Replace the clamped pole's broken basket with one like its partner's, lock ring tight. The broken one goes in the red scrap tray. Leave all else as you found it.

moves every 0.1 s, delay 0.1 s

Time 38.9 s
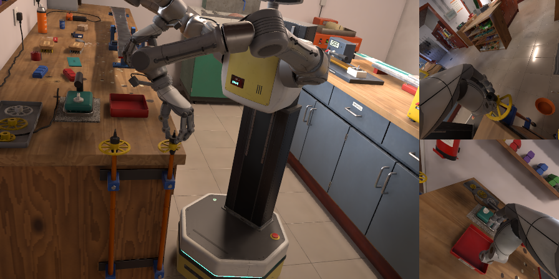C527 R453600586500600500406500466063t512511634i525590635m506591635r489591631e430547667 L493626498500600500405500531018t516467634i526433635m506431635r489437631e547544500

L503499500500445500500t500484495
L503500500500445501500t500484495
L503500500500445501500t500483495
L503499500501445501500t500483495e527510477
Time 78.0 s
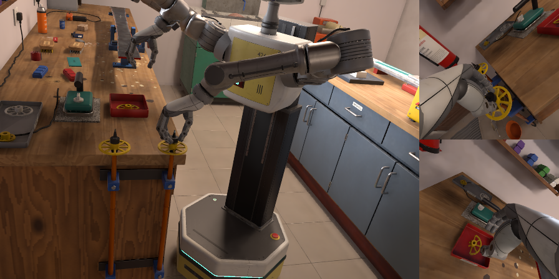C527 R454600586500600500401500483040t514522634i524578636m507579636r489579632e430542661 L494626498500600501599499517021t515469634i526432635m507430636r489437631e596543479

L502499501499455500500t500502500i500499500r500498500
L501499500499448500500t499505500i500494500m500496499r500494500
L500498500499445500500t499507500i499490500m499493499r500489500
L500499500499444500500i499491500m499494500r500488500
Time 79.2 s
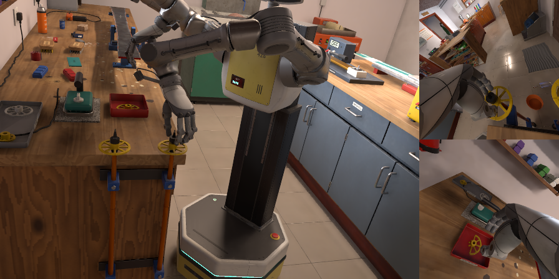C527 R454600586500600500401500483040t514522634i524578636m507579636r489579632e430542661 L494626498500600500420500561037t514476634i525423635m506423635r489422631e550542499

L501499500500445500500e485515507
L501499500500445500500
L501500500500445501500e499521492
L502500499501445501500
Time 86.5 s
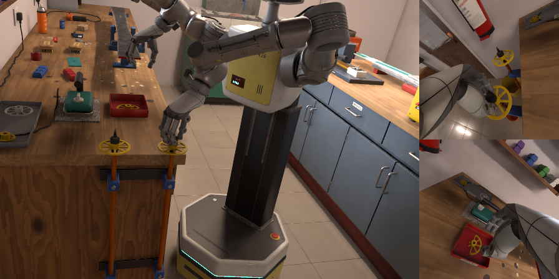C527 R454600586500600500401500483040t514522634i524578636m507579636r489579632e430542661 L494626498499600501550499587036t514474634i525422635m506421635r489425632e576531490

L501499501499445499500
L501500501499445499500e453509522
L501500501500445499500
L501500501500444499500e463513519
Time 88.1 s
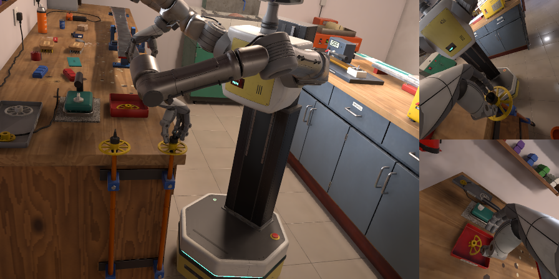C527 R454600586500600500401500483040t514522634i524578636m507579636r489579632e430542661 L494626498501600498440499420037t514475634i525422635m506422635r489422632e554554491

L502500500501445501500
L502499501501445502500
L502499501501445502500
L502498501501445502500
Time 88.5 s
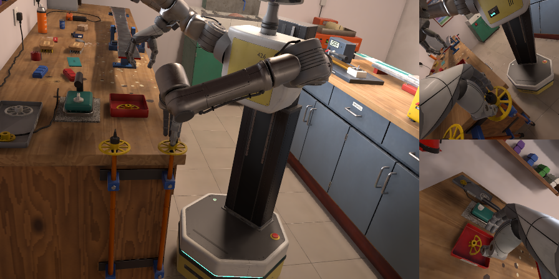C527 R454600586500600500401500483040t514522634i524578636m507579636r489579632e430542661 L494626498501600499514499401037t514475634i525422635m506422635r489422632e572553482

L502498501500448502500
L502498501500456502500
L501498501501468502500
L501499501501484501500
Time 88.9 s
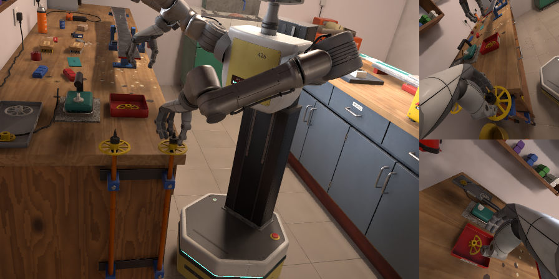C527 R454600586500600500401500483040t514522634i524578636m507579636r489579632e430542661 L494626498501600500573499431037t514475634i525422635m506422635r489422632e589546479

L501499501500495501500
hold
hold
L501499501500501500500t500497500i500503500m500503500r500503500
L501500500t501495500i500506500m500506500r500506500
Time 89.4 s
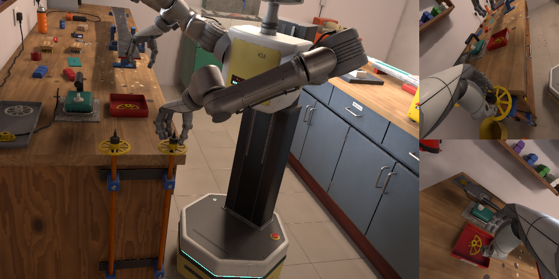C527 R454600586500600500401500483040t514522634i524578636m507579636r489579632e430542661 L494626498500600500579500438037t514475634i525422635m506422635r489422632e592544479

Li500509500m500509500
Lt501496500i500505500m500505500r500506500
Lt500497500i500505500m500505500r500505500
Lt500497500
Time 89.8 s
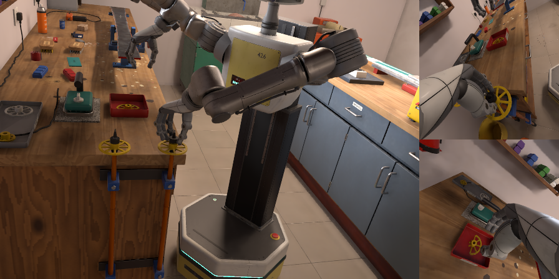C527 R454600586500600500401500483040t514522634i524578636m507579636r489579632e430542661 L494626498500600500578500438024t515470634i525431635m506430636r489429632e592544479

Lt501497500m500501500
L502499501500502500500t500493498i499504498m500503498r500503500
L502499501500512500500t502478493i498512496m500507497r500505500
L501500500500526500500t503467487i497519493m500511496
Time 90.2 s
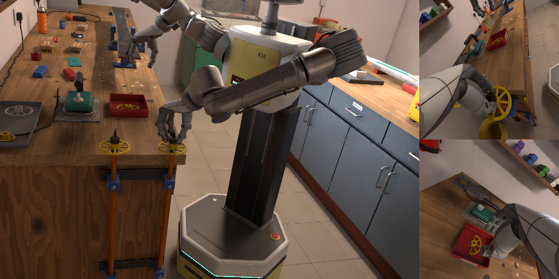C527 R454600586500600500401500483040t514522634i524578636m507579636r489579632e430542661 L494626498500600500577500436020t516468634i525433635m506431635r489434632e591545479

L501499500500540500500t502476491i498514495m500509496e470521500
L500499500500549500500t502478493i498513496m500509497r500502500
L500499501500554500500t501479492i498514495m500510496
L500499501500555500500t501478492
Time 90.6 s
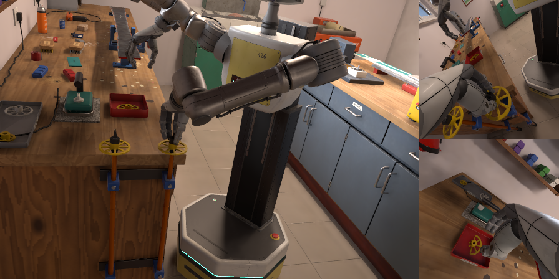C527 R454600586500600500401500483040t514522634i524578636m507579636r489579632e430542661 L494626498500600500528500404017t516466634i525433635m506432635r489438632e582552479

L500499501499555500500t501481493i499511496m500508497e446511521
L500499501499555500500t501483495i499510497
L500499501499555499500t500485495i499509497m500507497
L500499502499555499500t500485496i498508498m500506498
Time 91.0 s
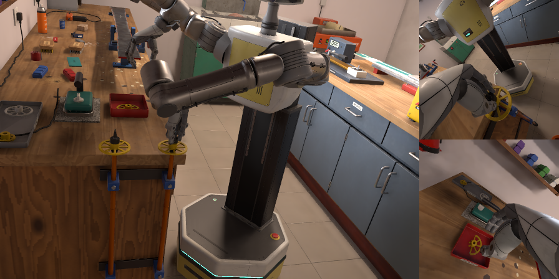C527 R454600586500600500401500483040t514522634i524578636m507579636r489579632e430542661 L494626497499600501452500412018t516467634i525434635m506432635r489439632e562556485

L501499502499555499500t500486496i498507498e465492527
L501499502499555500500t500486496
L501499502499555500500t500486496i499507498
L501499502499555500500t500486496m500505498
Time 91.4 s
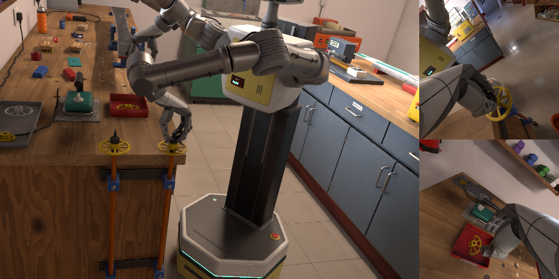C527 R454600586500600500401500483040t514522634i524578636m507579636r489579632e430542661 L494626497499600501404500470018t516468634i525434635m506432635r489439632e549553494

L501499502498555500500t500487496i499506498
L501499502499556500500t500487496
L501499502499556500500t500487496e507474507
L502499502499555500500t500486496i499507498
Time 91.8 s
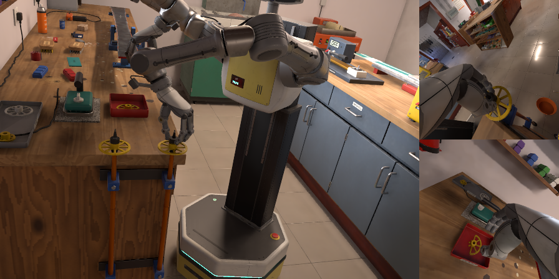C527 R454600586500600500401500483040t514522634i524578636m507579636r489579632e430542661 L493627498500600501411500546018t516467634i525433635m506432635r489439632e548545499

L502499502499555501500t500484495i499509497m500507497
L503499502500555500500t500483495i499510497
L503499501500556500500t500483495
L503499501500555501500t500483495e535485485
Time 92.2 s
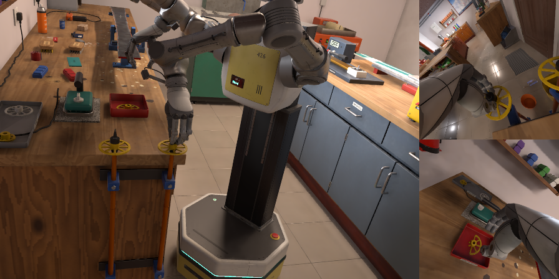C527 R454600586500600500401500483040t514522634i524578636m507579636r489579632e430542661 L493627498501600500469500595018t516467634i526434635m507432635r489439632e555535498

L503499501500555501500t500483495i498509497
L503499501501555500500t500484495
L503499501501556500500t500484495
L503499500501555501500t500485495e549507477
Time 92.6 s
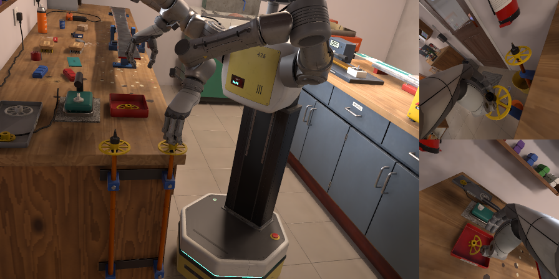C527 R454600586500600500401500483040t514522634i524578636m507579636r489579632e430542661 L493627498501600500545499589018t516467634i525434635m507432635r489439632e571531492

L503499500501553502500t500485495i499509497
L504499501501550501500t500484495e538511484
L503499500501543501500t500484495e529515486
L502499500501536501500t500483495i498511497m499509497
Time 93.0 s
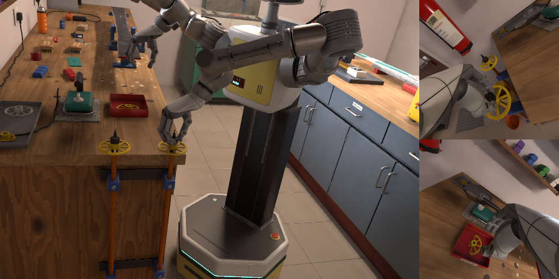C527 R454600586500600500401500483040t514522634i524578636m507579636r489579632e430542661 L494627498502600499593499537018t516466633i526433635m507431635r489439632e588534484

L502499500501524502500t500483495
Lt500483495
Lt500484495i498510497m500508497
L501499500t499486496i498509497
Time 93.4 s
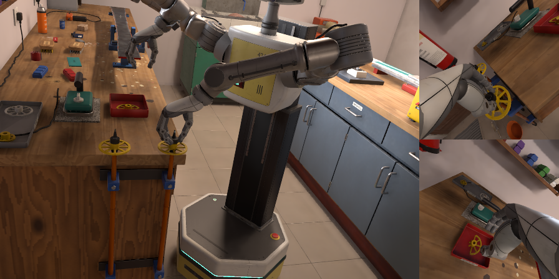C527 R454600586500600500401500483040t514522634i524578636m507579636r489579632e430542661 L494627498500600499599500510018t516466634i525433636m506431636r489439632e595540480

Lt499488496i499508497m500506497
Lt500494499i500504499m500503499
L502499500500499500500t500499500i500499500m500499500
L502499500500491500500t500500499r500499500
L502500501500480500500t500500499i500499500m500499500
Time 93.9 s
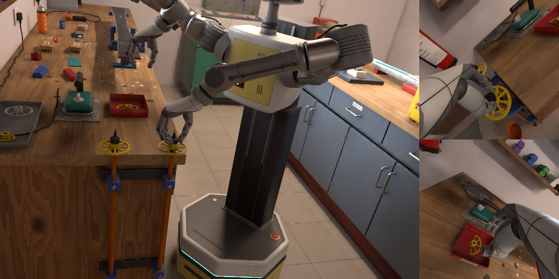C527 R454600586500600500401500483040t514522634i524578636m507579636r489579632e430542661 L494627498500600500599500511020t516467634i526433636m506431636r489439632e595541480

L501500501500467500500t500501500r500498500e477482513
L500499501500457500500t500502501i500499500m500499500r500497500
L500499500499450500500t499505500i499494499m500496499r500493500
L500498500499445500500t499507500i499490499m500493499r500489500
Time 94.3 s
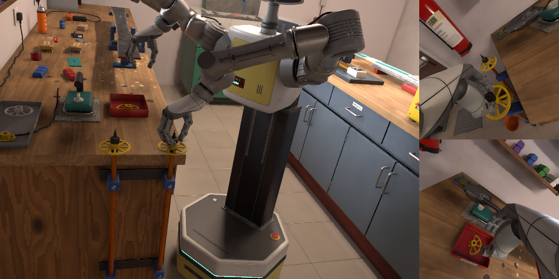C527 R454600586500600500401500483040t514522634i524578636m507579636r489579632e430542661 L494627498500600501586499550023t515469634i526431636m506428636r489436632e588534485

L500499501499443499500i499492500m500495500r500488500
L500499502499442499500i500497500
L501499502499442499500
L501499501500442499500i500501500e454512521
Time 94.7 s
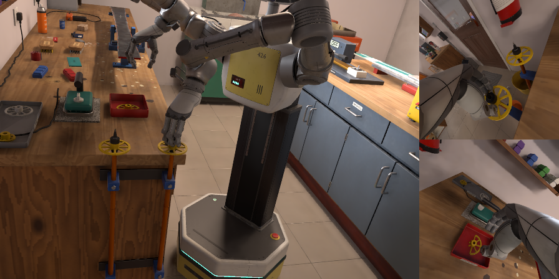C527 R454600586500600500401500483040t514522634i524578636m507579636r489579632e430542661 L493627498499600501525500597037t514475634i525422635m506422635r489423632e569531492

L502500501500442499500e458512522
L502500501500442499500
L501500501500443499500
L501500501501442499500e477527505
